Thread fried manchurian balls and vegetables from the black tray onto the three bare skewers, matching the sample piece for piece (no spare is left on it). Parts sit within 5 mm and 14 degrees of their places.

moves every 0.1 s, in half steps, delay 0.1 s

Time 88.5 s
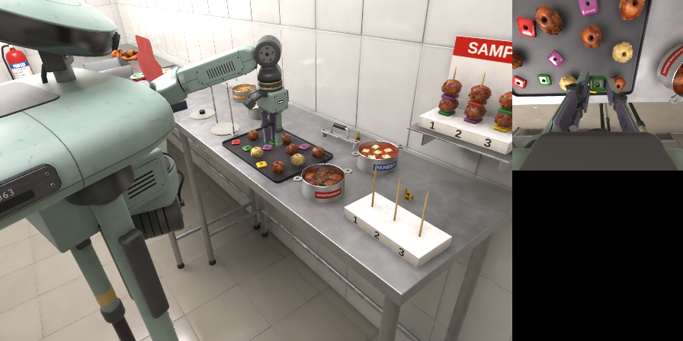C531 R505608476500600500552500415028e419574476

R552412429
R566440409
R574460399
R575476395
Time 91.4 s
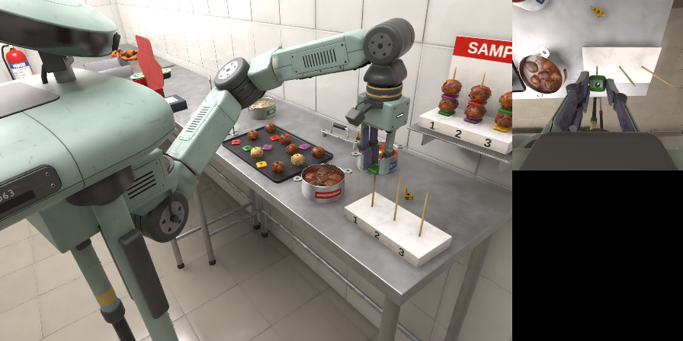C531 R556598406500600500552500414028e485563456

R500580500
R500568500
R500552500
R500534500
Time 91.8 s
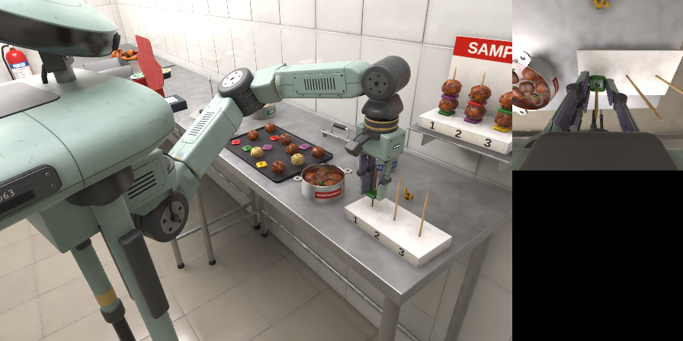C531 R556614406500600500551500414028e486571460

R500520500
R500510500
R500506500500500500509
hold
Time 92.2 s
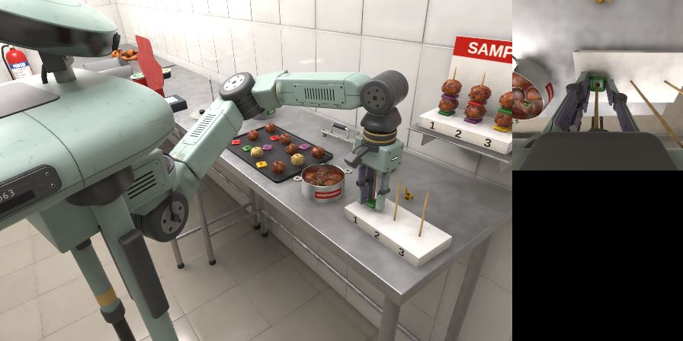C531 R556620406500600500552500414028e486573461

hold
hold
hold
hold
R500484500
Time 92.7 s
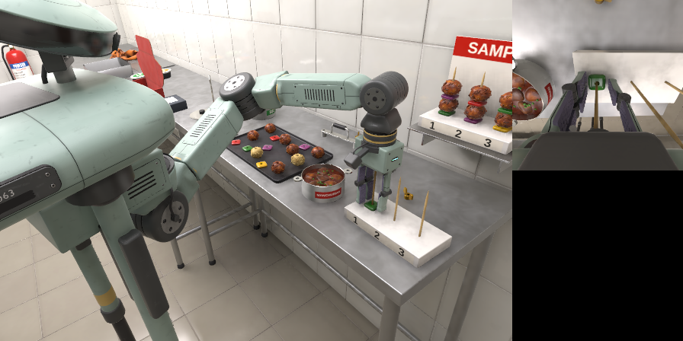C531 R556620406500600500552500414037e486573461

R500462500
R500430500
R500404500
R499382502
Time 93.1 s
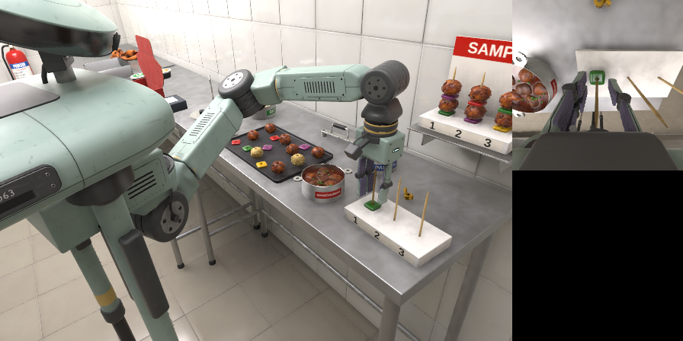C531 R556613407500600500552500414037e486570460

R497378508e493442466
R488398534500496500500
R479422567502494501500
R469466599502492501500
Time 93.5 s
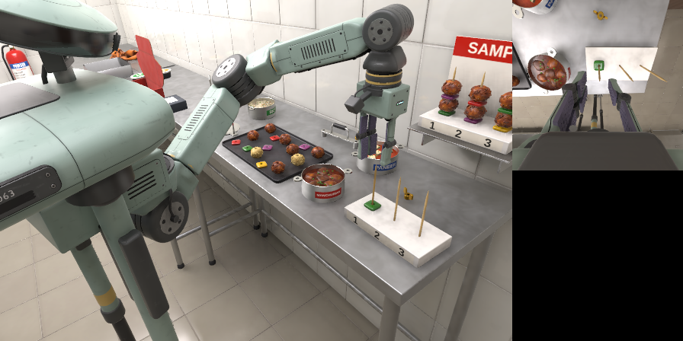C531 R555589409500600500552500415037e484559455

R466502615500492500500
R464528619500492500500
R464538619500490500500
R463542616501488503500
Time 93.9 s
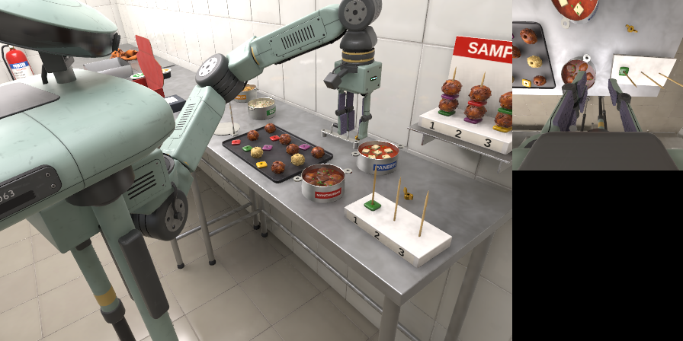C531 R548587432501600500557500418037e471562464

R463542616501488503500
R463542616500490500500
R463542616500490500500
R463542616502490501500
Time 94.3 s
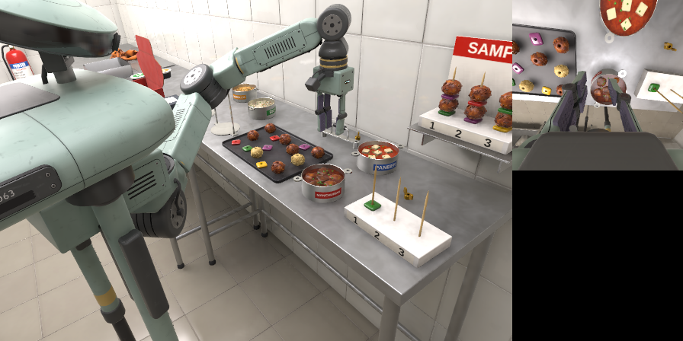C531 R540595456500600500563500423037e459569473

R463544616502490501500
R466548615502490501500e454526518
R465550611500492500500e456510510
R471552594502494501500e460502505
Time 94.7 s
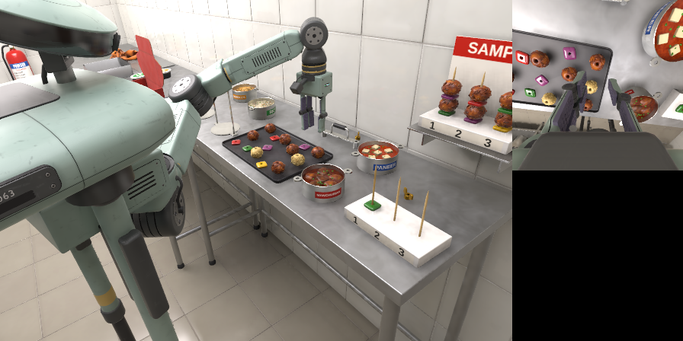C531 R533605480500600500569500427037e448576477

R477550570502494501500e473508505
R489544538
R497534514
R500520500
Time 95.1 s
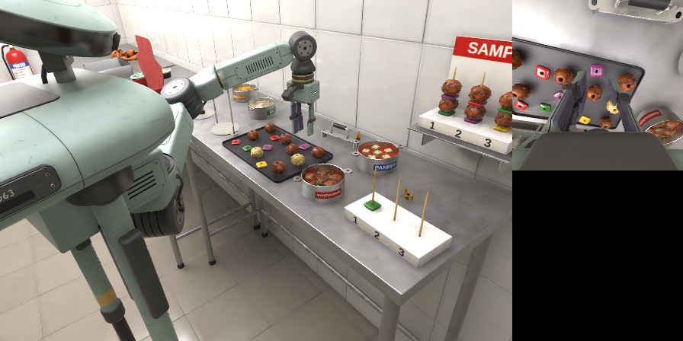C531 R528615495499600500572500430037e443578479

R500508500
R500502500
hold
hold
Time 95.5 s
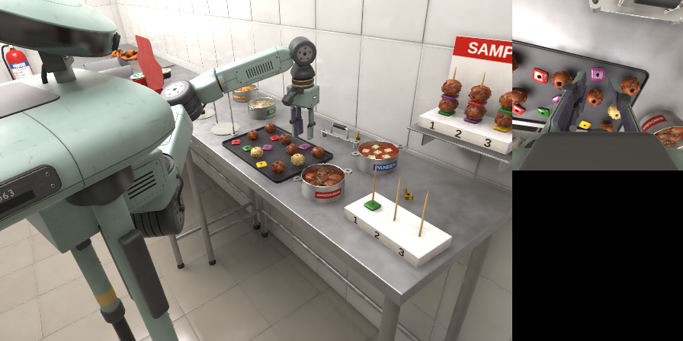C531 R528618496499600500571500430037e442579479

hold
R502514501
R505528504
R503538503
R502540501
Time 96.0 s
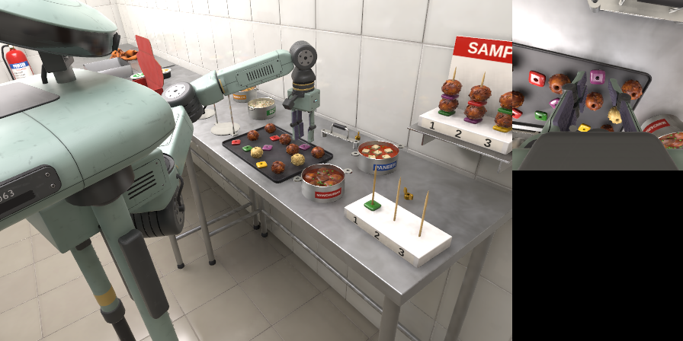C531 R528621496499600500572500430037e442580480

R500532500
R500522500
R500510500
R500504500501500498489
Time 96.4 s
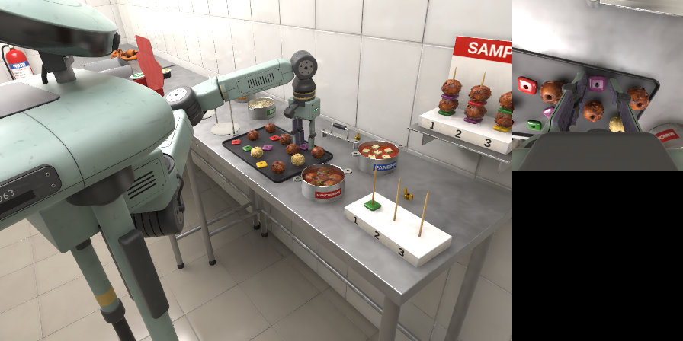C531 R528628496499600500571501430037e441584481

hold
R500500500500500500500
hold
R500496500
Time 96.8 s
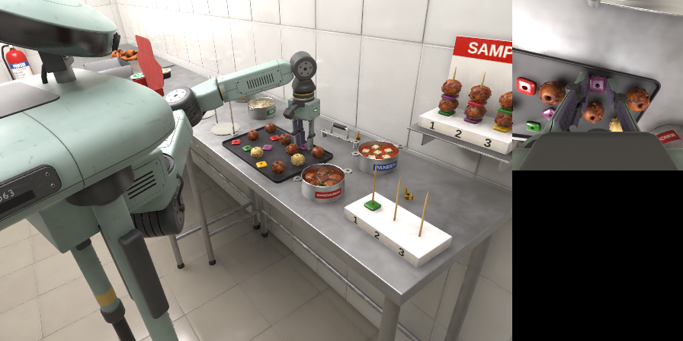C531 R528628496500600500572500430029e441584481

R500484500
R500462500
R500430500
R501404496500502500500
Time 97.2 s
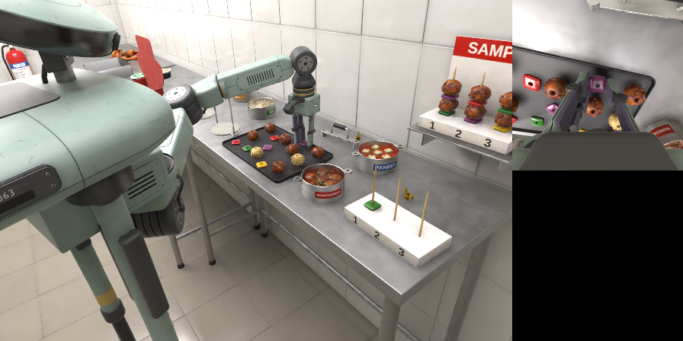C531 R528623496500600500571500430028e442582480

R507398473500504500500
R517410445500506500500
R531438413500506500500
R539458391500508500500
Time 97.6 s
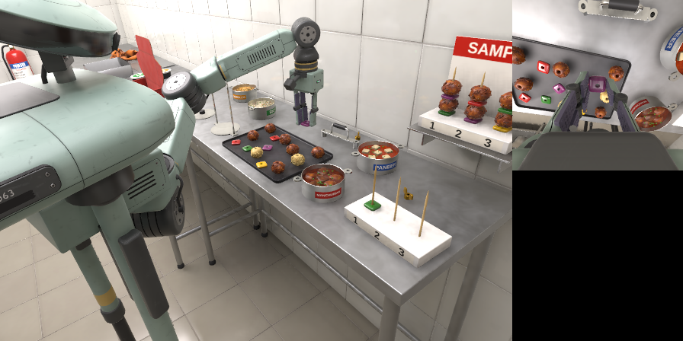C531 R531603489500600501569500428029e446573477

R543470379499508502500
R541472379499508502500
R541474377498510499500
R541474379498510499500
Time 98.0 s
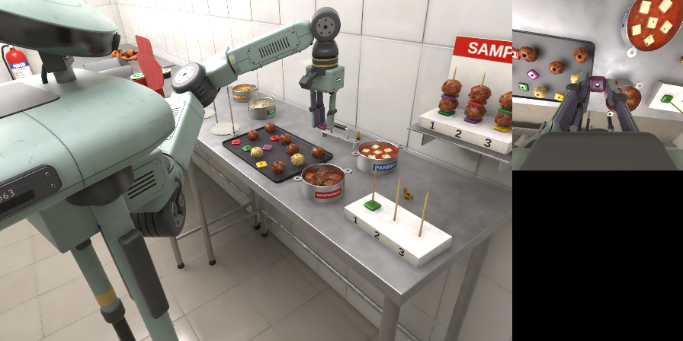C531 R540596463499600501565501424028e454567473

R543474379498510499500e557470465
R543474377500510500500
R543472379500510500500
R541472379498508499500
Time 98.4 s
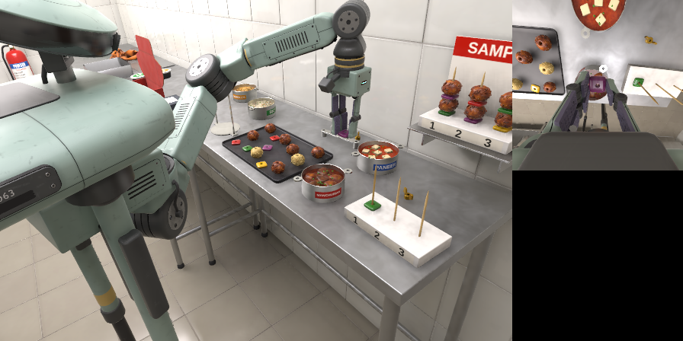C531 R549591438500600501559501419028e466561465

R541474379498508499500
R543474379498508499500e583500445
R543474377500508500500e584502436
R542482381500508500500
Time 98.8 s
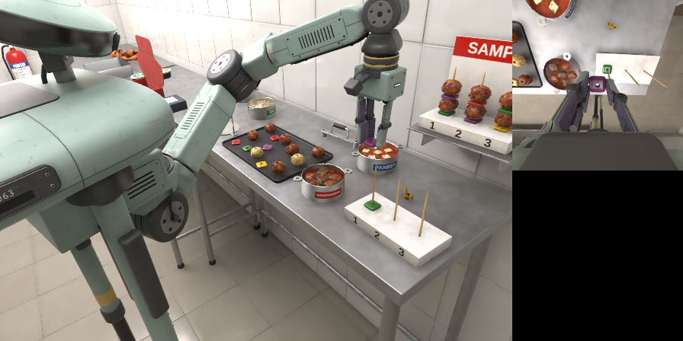C531 R557585413499600500554500416028e482558454

R533504401
R523528430499504497500
R513538464
R505534487
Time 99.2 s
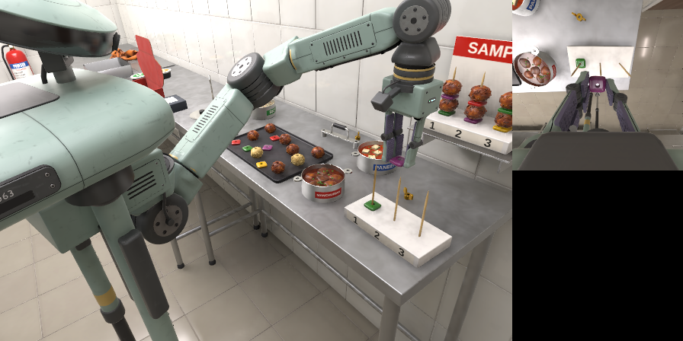C531 R564587394500600501551501414028e495558443

R501522498
R499510502
hold
hold
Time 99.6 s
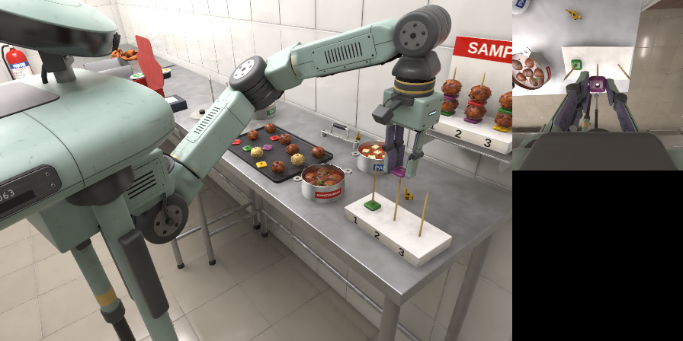C531 R564591393500600500551500414028e496560444

R502508501
R502518501
R502526501
R500532500
R499548502
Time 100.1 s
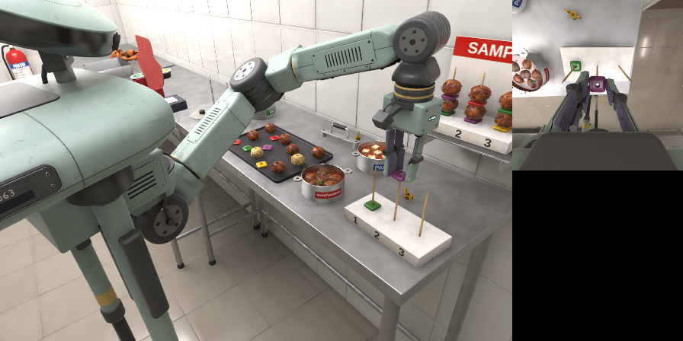C531 R564594393500600500551500414028e496561445

R501568503
R502578501
R501578498
R500566500
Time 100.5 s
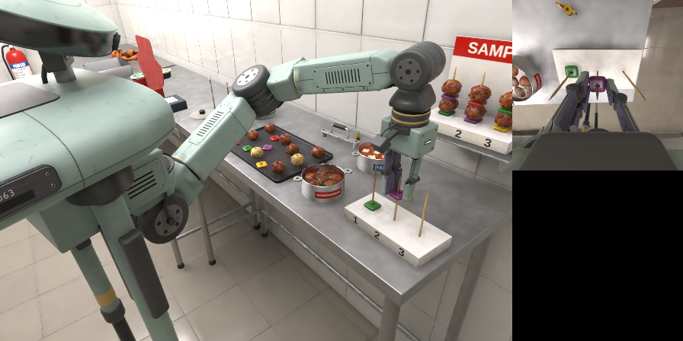C531 R564607394500600500551500414028e496567449

R499552502
R500536500
R498522499
R500510500
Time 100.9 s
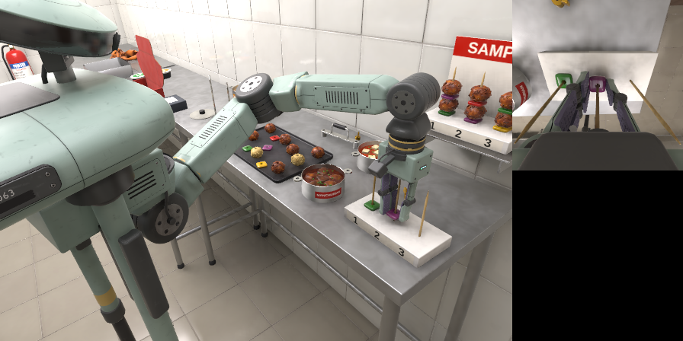C531 R564619394500600500551500414028e497572452

R500506500500500500509
hold
hold
hold
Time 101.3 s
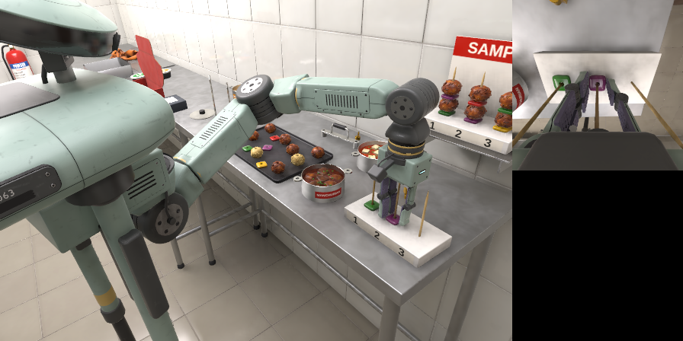C531 R564620393500600500551500414034e497573452

hold
hold
R500484500
R500462500
R500430500
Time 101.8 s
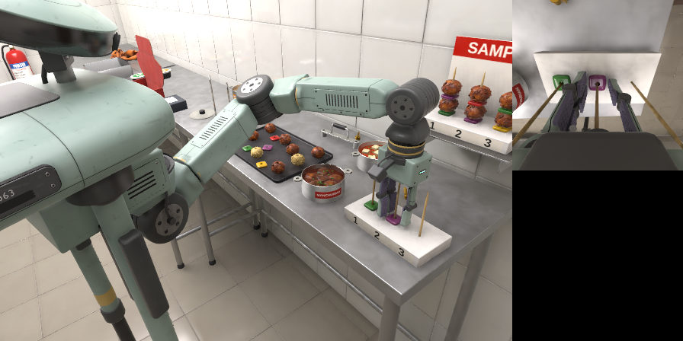C531 R564619394500600500551500414037e497572452

R500406500
R499384502e492446468
R494378506e489444466
R475396527500502500500e474456491
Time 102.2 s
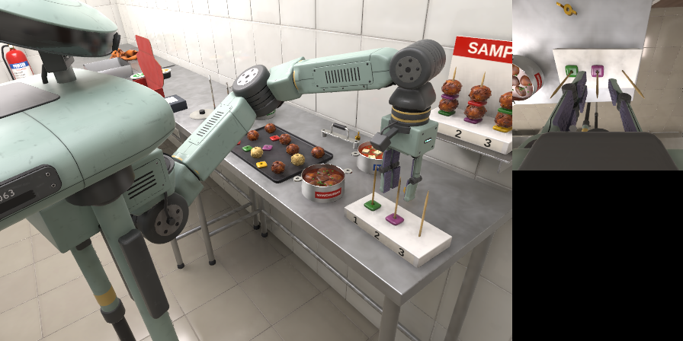C531 R564601394500600500551500414037e496564447

R454420552500504500500e455468520
R434460579500506500500
R421494591499508502500
R417522598501508503500
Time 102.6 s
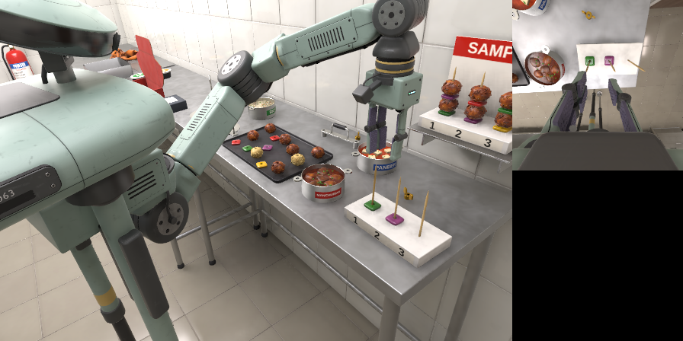C531 R556584403501600500549500413037e487558450

R417534596501510503500
R418538594499510502500
R419538592499510502500
R417540596500510500500e394536554
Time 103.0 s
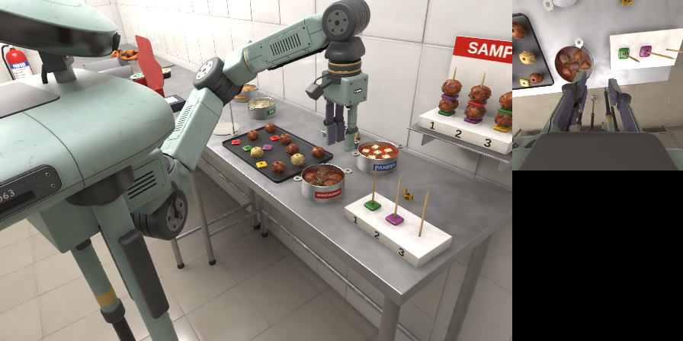C531 R539589423500600500543500410037e468564467

R417540596502510501500e380520538
R418538594501510503500e381514526
R419538592499510502500e382514516
R418540594499508502500e385526513
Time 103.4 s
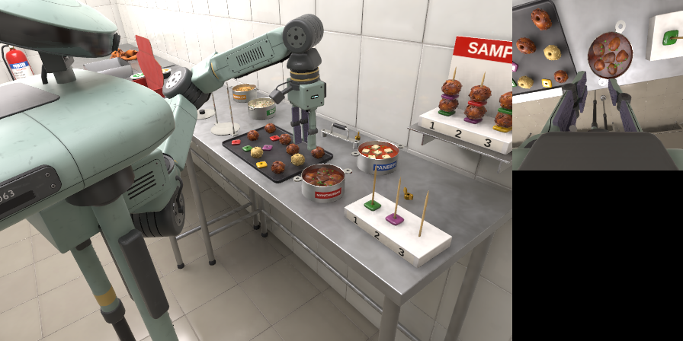C531 R521597442501600500536500407037e445570476

R421538593501508503500e389520501
R421542591501508503500e396524495
R423544587500506500500e400522488
R434548574500504500500e412516484
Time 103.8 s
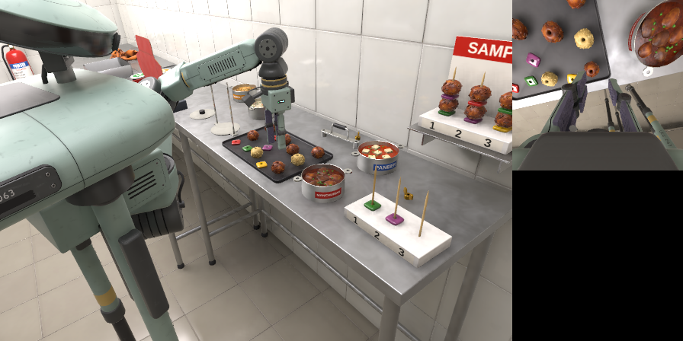C531 R505605461500600500530500405037e421575476

R453548555502504501500e439516487
R475542529
R492532512
R499520502
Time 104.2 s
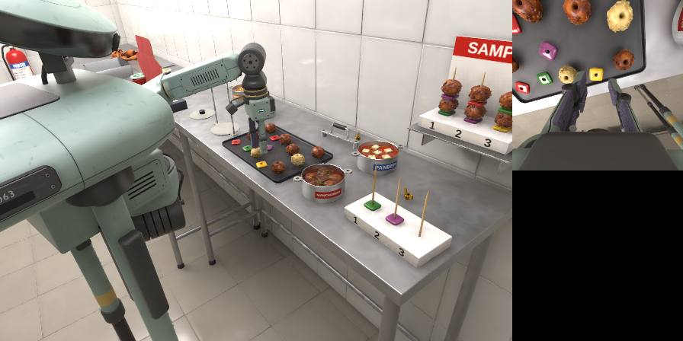C531 R494615473500600500528500404037e407580474

hold
R501502498
hold
hold
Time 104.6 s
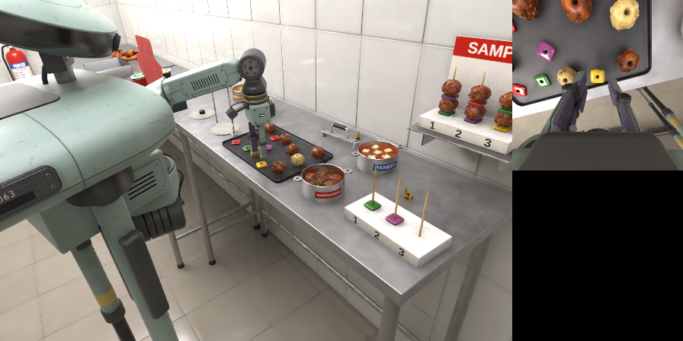C531 R494618473500600500528500404037e407581474

hold
R500514500
R500528500
R502540501
R502540501
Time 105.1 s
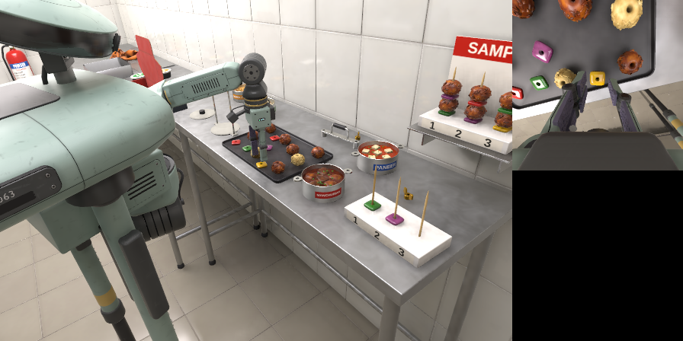C531 R494621474500600500528500404037e406583475

R500532500
R498520499
R500510500
R500504500500500500489
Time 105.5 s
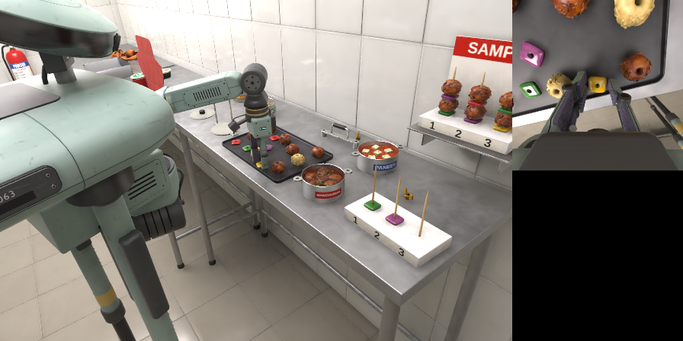C531 R494627473500600500528500404037e406586475

R500502500
hold
hold
hold
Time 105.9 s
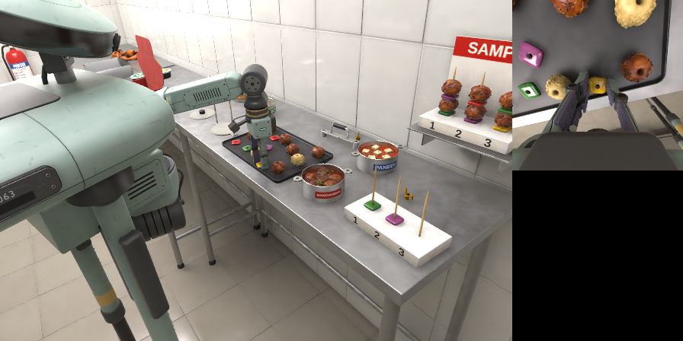C531 R494628473500600500528500404029e406586476

hold
R500498500
R500482500
R503462499
R510434489
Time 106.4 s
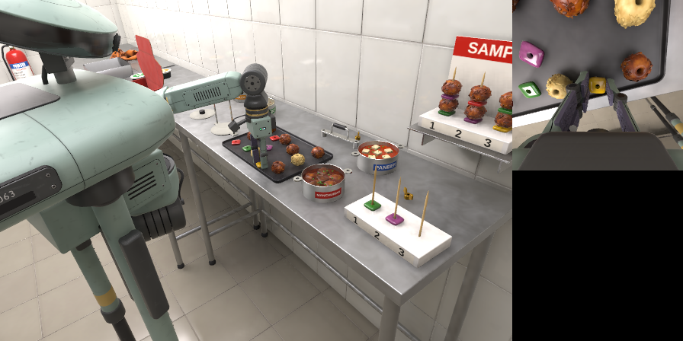C531 R494627474500600500528500404028e406586475

R522412474500498500500e532444494
R544412448500496500500e553432493
R563426425500494500500e572432494
R577444408500494500500e586438492
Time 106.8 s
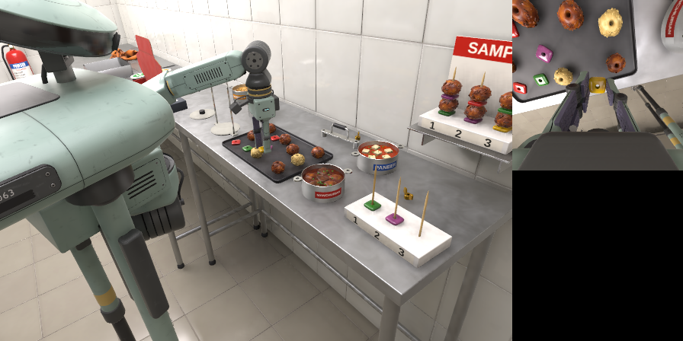C531 R498611468500600501529500404028e412576474

R581460403500492500500e593444490
R582470400498492499500e603460492
R585474398498492499500e613478493
R585476398498490499500e620488489
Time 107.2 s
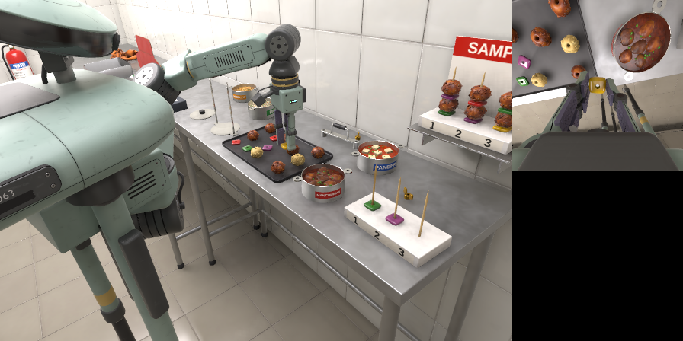C531 R515601449500600501534501406028e431564473

R584478400500490500500e623494482
R584476400501492498500e622494473
R583476402499492497500e621500464
R583476402499490497500e611488450
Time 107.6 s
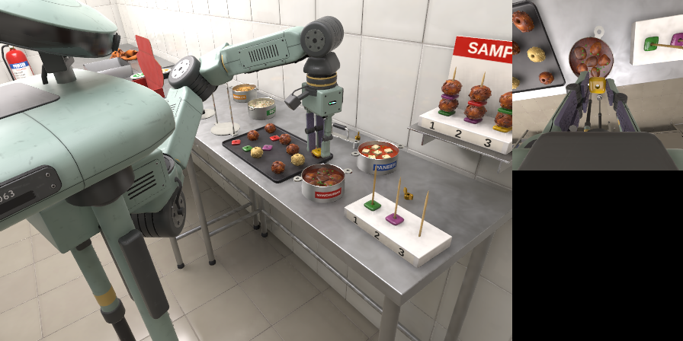C531 R533596427499600501540501408028e458562469

R584478400498490499500e615494439
R582476400501492498500e611498431
R584478400501492498500
R584480400501494498500
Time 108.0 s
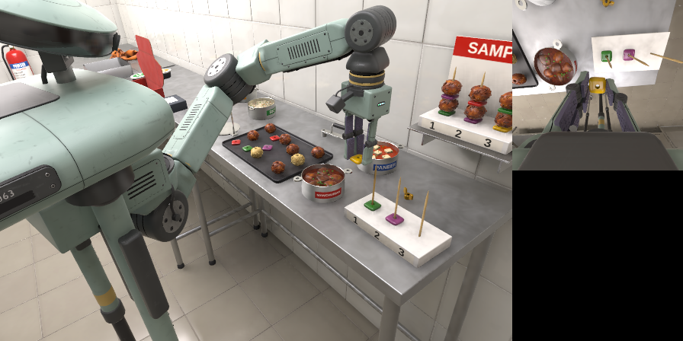C531 R550591407499600500546501411028e482560456

R583482402499494497500
R573492413499494497500
R560504432
R541514457
